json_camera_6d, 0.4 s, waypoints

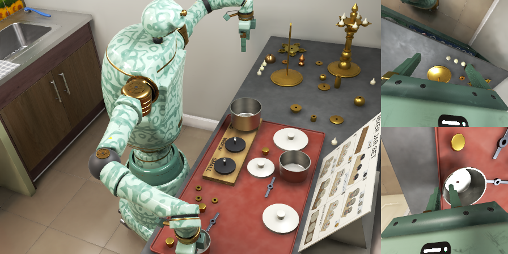R 5 374 1148, 10 70 71, 21 -71 67, 22. L 254 -387 1810, 9 77 63, 25 -63 73, 110. Base. Camera 1061, -9 -77 -63
{"right": {"position": [0.005, 0.374, 1.148], "rotation": [-0.972, -0.084, 0.220, 0.214, -0.707, 0.673], "gripper": 0.022}, "left": {"position": [0.254, -0.387, 1.810], "rotation": [-0.965, -0.094, 0.246, 0.249, -0.632, 0.734], "gripper": 0.110}, "base": [0.000, 0.000, 0.000]}

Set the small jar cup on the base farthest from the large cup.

{"right": {"position": [0.006, 0.374, 1.147], "rotation": [-0.972, -0.083, 0.221, 0.214, -0.708, 0.673], "gripper": 0.000}, "left": {"position": [0.254, -0.387, 1.810], "rotation": [-0.965, -0.094, 0.246, 0.249, -0.632, 0.734], "gripper": 0.110}, "base": [0.000, 0.000, 0.000]}
